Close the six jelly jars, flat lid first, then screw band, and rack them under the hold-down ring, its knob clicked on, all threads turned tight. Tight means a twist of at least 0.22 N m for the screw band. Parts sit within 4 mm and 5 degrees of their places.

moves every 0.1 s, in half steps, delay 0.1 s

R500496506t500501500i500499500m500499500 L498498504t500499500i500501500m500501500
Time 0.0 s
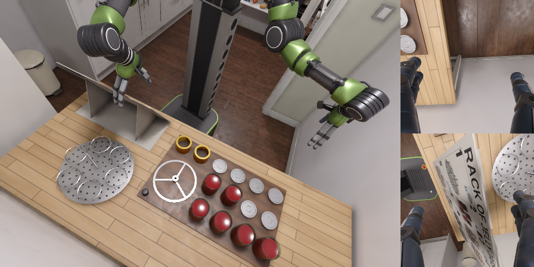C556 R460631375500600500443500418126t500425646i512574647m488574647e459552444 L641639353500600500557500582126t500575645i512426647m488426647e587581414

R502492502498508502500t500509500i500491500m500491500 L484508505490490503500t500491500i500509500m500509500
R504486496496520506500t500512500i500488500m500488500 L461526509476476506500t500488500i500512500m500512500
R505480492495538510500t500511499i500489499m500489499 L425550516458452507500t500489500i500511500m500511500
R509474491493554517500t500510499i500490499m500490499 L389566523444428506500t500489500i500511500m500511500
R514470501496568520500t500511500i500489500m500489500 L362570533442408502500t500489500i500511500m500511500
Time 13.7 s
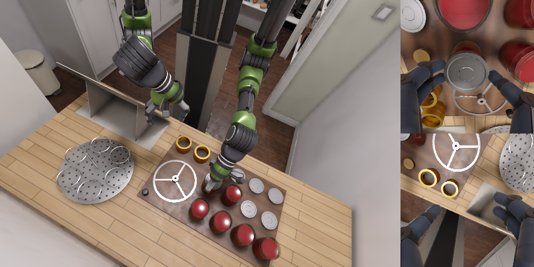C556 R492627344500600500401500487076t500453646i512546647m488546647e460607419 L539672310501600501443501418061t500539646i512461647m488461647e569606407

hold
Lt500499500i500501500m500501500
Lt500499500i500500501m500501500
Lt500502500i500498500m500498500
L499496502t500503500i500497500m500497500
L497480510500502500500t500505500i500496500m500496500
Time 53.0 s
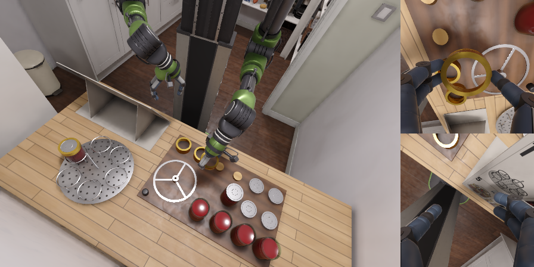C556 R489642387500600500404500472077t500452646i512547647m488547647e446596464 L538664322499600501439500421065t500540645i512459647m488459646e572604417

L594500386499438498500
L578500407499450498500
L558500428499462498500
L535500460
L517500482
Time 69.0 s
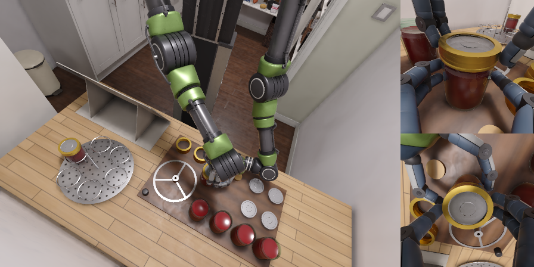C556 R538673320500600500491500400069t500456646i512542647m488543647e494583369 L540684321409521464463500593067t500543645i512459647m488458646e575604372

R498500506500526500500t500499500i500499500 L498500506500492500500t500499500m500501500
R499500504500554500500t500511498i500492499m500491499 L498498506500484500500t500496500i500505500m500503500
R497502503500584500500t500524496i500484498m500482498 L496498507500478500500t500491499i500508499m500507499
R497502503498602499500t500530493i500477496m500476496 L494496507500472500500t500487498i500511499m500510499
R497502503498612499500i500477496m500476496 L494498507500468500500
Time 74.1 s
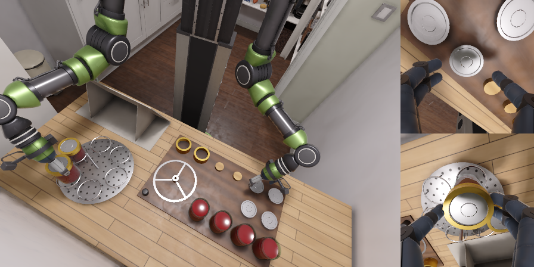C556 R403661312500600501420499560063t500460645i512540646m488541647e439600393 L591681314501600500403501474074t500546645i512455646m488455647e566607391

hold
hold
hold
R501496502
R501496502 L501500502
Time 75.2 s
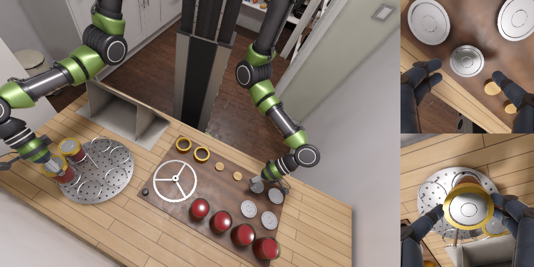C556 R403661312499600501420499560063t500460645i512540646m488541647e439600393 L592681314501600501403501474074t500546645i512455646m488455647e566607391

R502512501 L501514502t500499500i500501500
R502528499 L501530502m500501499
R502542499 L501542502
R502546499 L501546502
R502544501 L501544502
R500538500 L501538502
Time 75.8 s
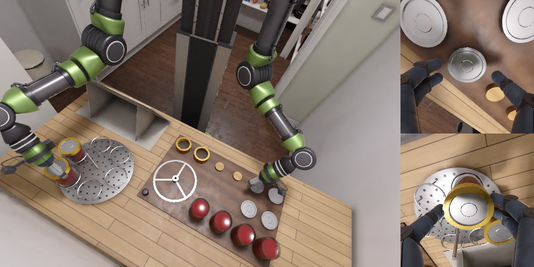C556 R403668312499600501420499560063t500460645i512540646m488541647e438600392 L592688314501600501403501474072t500545645i512456646m488456646e567607389

R499524502 L501526502
hold
hold
hold
hold
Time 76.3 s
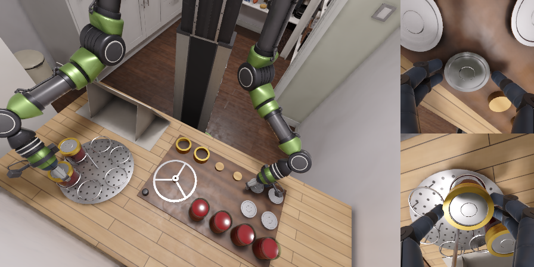C556 R403672312499600500420499560063t500460645i512540646m488541647e438599391 L592693314501600501403501474072t500545645i512456646m488456646e568607388

R501502502t500522496i500481497m500480497 Lt500495500i500504500m500505500
Rt500507499i500494499m500493499 Li500505500
Rt500499500i500501500m500501500 Lt500494500i500505500m500505500
R501498502t500498500i500502500m500502500 Lt500498500i500501500m500501500
R501478502t500497500i500503500m500503500 Lt500498500i500502500m500502500
R501452502t500496500i500504500m500504500 L499498502500498500500t500498500
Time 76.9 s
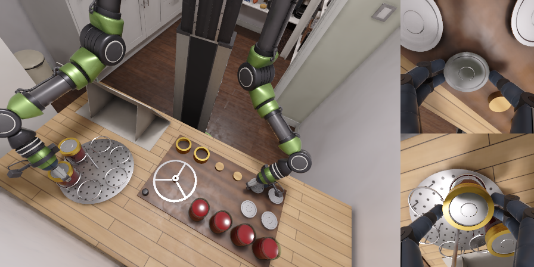C556 R403672312499600501420499560068t500458645i512542646m488544647e438599392 L592693314501600500403501474063t500540645i512460646m488460646e568607388

R509424506500498500500t500494500i500505500m500504500 L499492502
R524408510500492500500t500496501i500503500m500501500 L501486502500500500500m500502500
R560412524500482500500i500501500 L501468502t500498500
R596428538500470500500 L499448502
R626452548501462498500 L488414497
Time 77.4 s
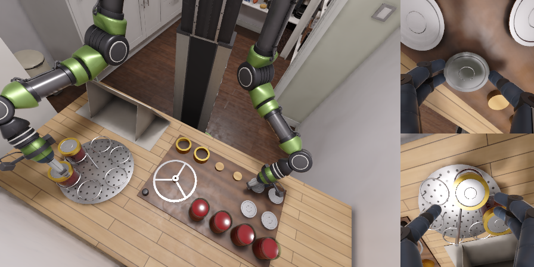C556 R410656314499600500415499553078t500452645i512547646m488547647e443602397 L592688314501600501404501474062t500540645i512461646m488461646e567607390

R639472553501456498500 L473388491
R645488555501454498500 L444380479
R646496557501454498500 L411394468
R646500557501454498500 L379428456
R647500555501454498500 L362458449
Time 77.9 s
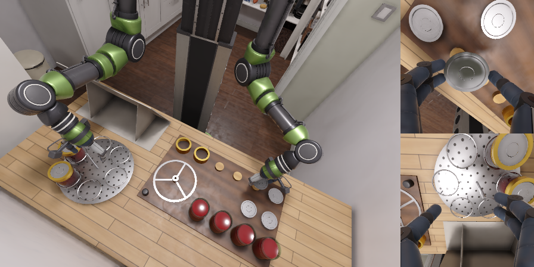C556 R437653324499600500404499528077t500452646i512547646m488547647e454606409 L582669310502600500404502474062t500540645i512461646m488461646e565607394

R647500555501456498500 L353482447
R647500555501456498500 L349494446
R647500555501456498500 L347498445
R644500557501458498500 L347500445
R641500554501460498500 L351500446
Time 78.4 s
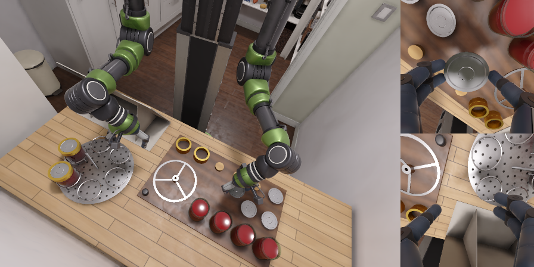C556 R470652335499600499400499493077t500452646i512547646m488547647e459607420 L549665298502600501404502474062t500540645i512461646m488461646e566607388

R631500551501462496500 L359500448
R609500541501468496500 L383500457
R581500532501476496500 L413498469
R549500519 L449500482
R524500510501494498500
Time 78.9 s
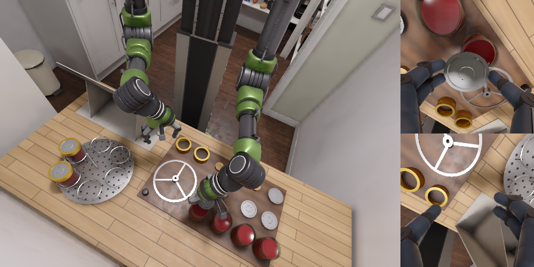C556 R491653343500600500404500473077t500452646i512547646m488547647e459607423 L527665289502600501404502474062t500540645i512461646m488461646e562606378

hold
hold
L499498502
hold
hold
hold
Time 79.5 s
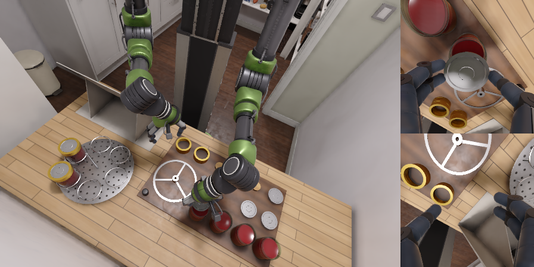C556 R492653343500600500404500472077t500452646i512547646m488547647e459607423 L526665289501600501404501474062t500540645i512461646m488461646e562606377

R498500501
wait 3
L502504494
L503510488
L505514483
L506518485
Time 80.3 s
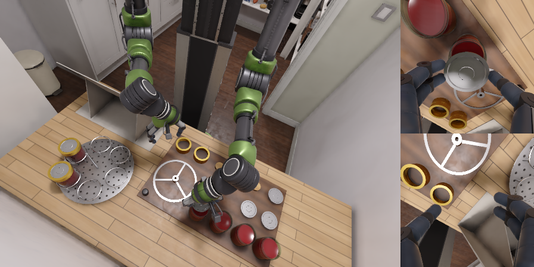C556 R491653343500600500404500472077t500452646i512547646m488547647e459607423 L526667287501600501404501474062t500540645i512461646m488461646e562605376

L503524488
L503528495
L500524500
L499512502498500499500
hold
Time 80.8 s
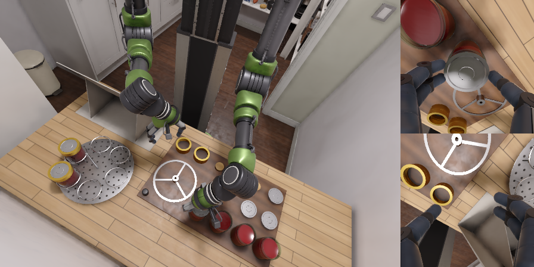C556 R491653343500600500404500472077t500452646i512547646m488547647e459607423 L526672286501600501404501474062t500540645i512461646m488461646e561605374

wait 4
Lt500499500i500501500m500501500
Lt500501500i500499500m500499500
L501496504t500502500i500498500m500498500
L503480513t500504500i500496500m500496500
L504464532t500505500i500495500m500495500
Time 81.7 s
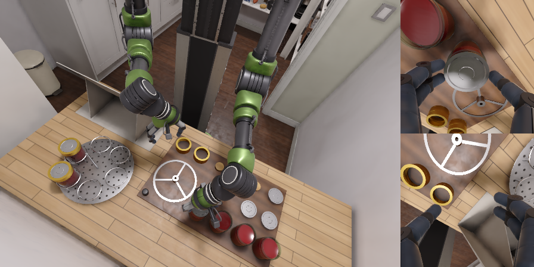C556 R491653343500600500404500472077t500452646i512547646m488547647e459607423 L526671286501600500403501474066t500542645i512459646m488459646e562605374

L505466574t500506500i500495500m500495500
L507482616m500496500
L510502651
L510514666
L512526668501500502500
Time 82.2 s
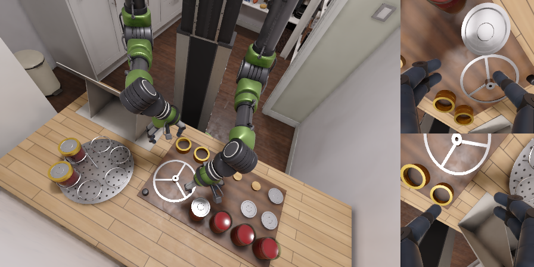C556 R491653343500600500404500472077t500452646i512547646m488547647e459607423 L528668308502600500403501474076t500547645i512454646m488454646e567607396

L512534667
L512544660
L512550652
L509546624
L507538593
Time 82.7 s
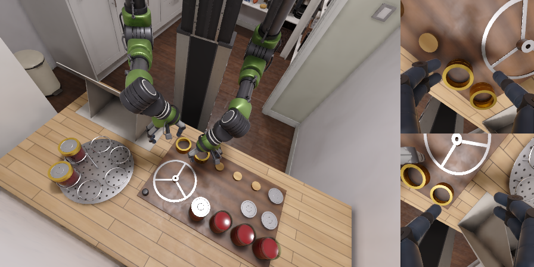C556 R491653343500600500404500472077t500452646i512547646m488547647e459607423 L530677340501600500403501474076t500547645i512454646m488454646e577601423

L505522553499500502500
L504512526
hold
L499500502500500500500
hold
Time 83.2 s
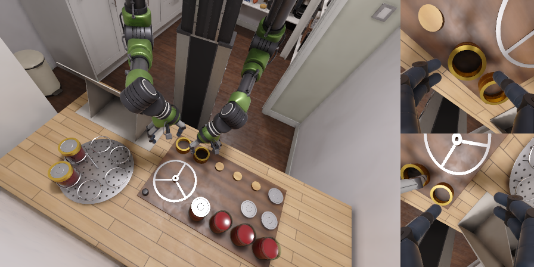C556 R491653343500600500404500472077t500452646i512547646m488547647e459607423 L531680347500600500403500474076t500547645i512454646m488454646e580599427

hold
hold
hold
L499514502
L498528501
L498542501
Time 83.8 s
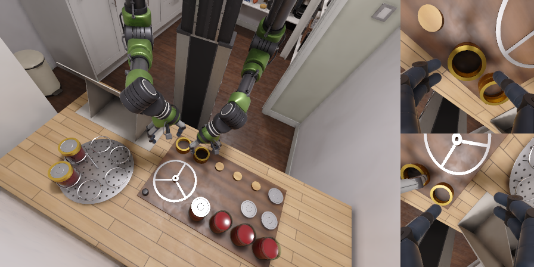C556 R491653343500600500404500472077t500452646i512547646m488547647e459607423 L531681347500600500403500474076t500547645i512454646m488454646e580599427

L498544501
L499542502
L501536502
L499524502
hold
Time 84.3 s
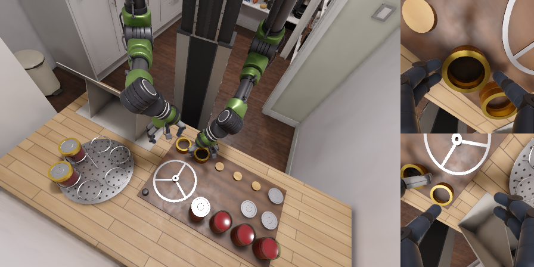C556 R491653343500600500404500472077t500452646i512547646m488547647e459607423 L531690347500600500403500474076t500547645i512454646m488454646e579600424

L499504502
hold
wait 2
Lt500495500i500505500m500505500
hold
Lt500495500i500505500m500505500
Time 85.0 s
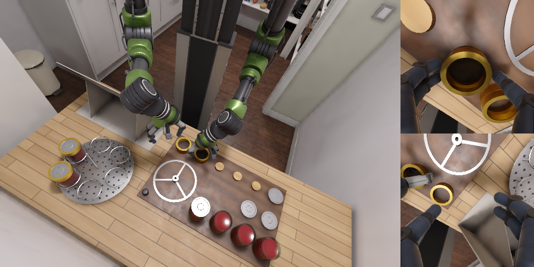C556 R491653343500600500404500472077t500452646i512547646m488547647e459607423 L531690347500600500403500474068t500543645i512458647m488458646e579600424

Lt500495500i500505500m500505500
Lt500499500i500501500m500505500
Lt500497500i500502500m500502500
L499494502t500492500i500506500m500505500
L499486502t500487498i500509499m500508499
L499468502500498500500t500487498i500510499m500509499
L501446498500494500500t500487498i500511499m500511499
L499410487500486500500
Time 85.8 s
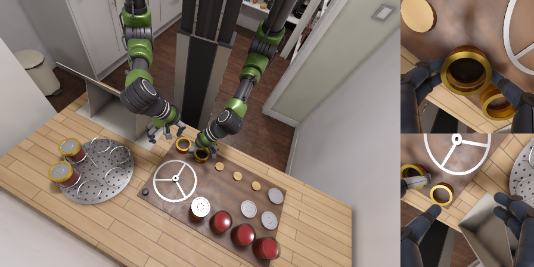C556 R491653343500600500404500472077t500452646i512547646m488547647e459607423 L531686347500600500404500473065t500541645i512459647m488459646e580600425

L496384470500476500500
L492382436500466500500
L487400399500456500500
L483436367500450500500
L482466348500448500500
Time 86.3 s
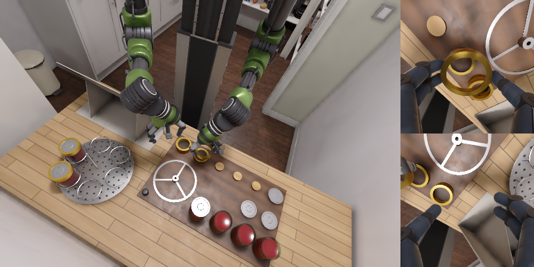C556 R491653344500600500404500472077t500452646i512547646m488547647e459607423 L529666332500600500413500451065t500541645i512459647m488459646e577602420

L480488340500448500500
L481496338498448499500
L482498340498450499500
L483496351498452499500
L486496379498462499500
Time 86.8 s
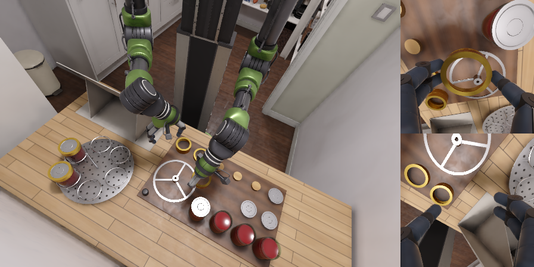C556 R491653343500600500404500472077t500452646i512547646m488547647e459607423 L525665302500600501434500425065t500541645i512459647m488459646e566607394

L488496410498470499500
L493498448
hold
hold
hold
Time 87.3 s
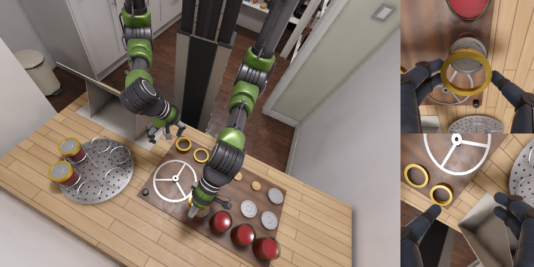C556 R491653343500600500404500472077t500452646i512547646m488547647e459607423 L523664287500600500447500415065t500541645i512459647m488459646e562607383

hold
hold
L507504498500496500500
L512508493500492500500
L517512492500488500500
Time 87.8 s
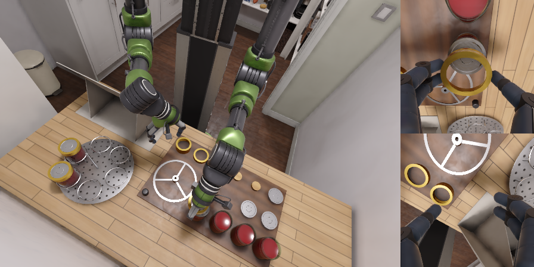C556 R491653343500600500404500472077t500452646i512547646m488547647e459607423 L524665287500600500448500415065t500541645i512459647m488459646e562607383

L517514492500488500500
L512516495
L507516498
L502518501
L501520502
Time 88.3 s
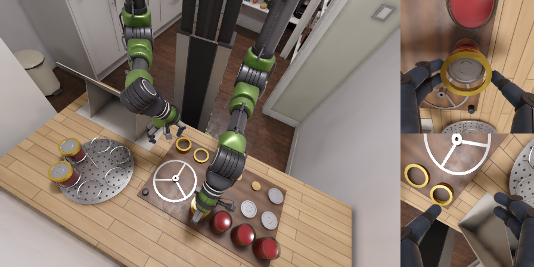C556 R491653343500600500404500472077t500452646i512547646m488547647e459607423 L526668285500600500453500412065t500541645i512459647m488459646e562606383

L499522502
L499522502498504499500
L499516502498526499500
L499508504500554500500
L501502504500582500500
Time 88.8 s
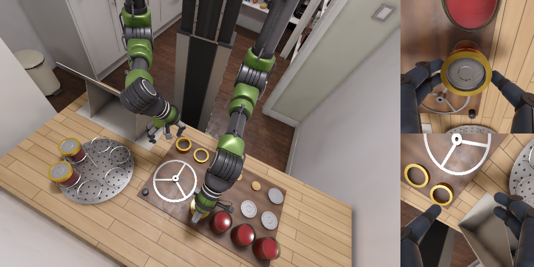C556 R491653343500600500404500472077t500452646i512547646m488547647e459607423 L526672285500600500447500415065t500541645i512459647m488459646e562606382

L501502502500600500500
L501502502500610500500
L499502502500614500500
L501502502499616502500
L501502502499616502500
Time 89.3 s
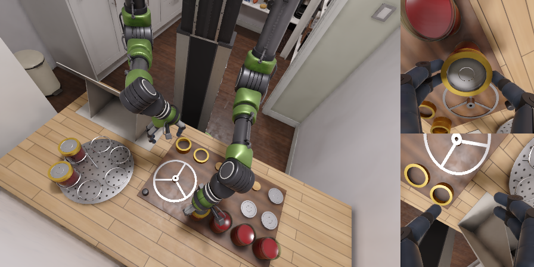C556 R491653343500600500404500472077t500452646i512547646m488547647e459607423 L526672286501600500405501470065t500541645i512459646m488459646e561605373

L501502502501616502500
L501502502502616501500
L501502502502616501500
L501502502502614501500
L501502504502600501500
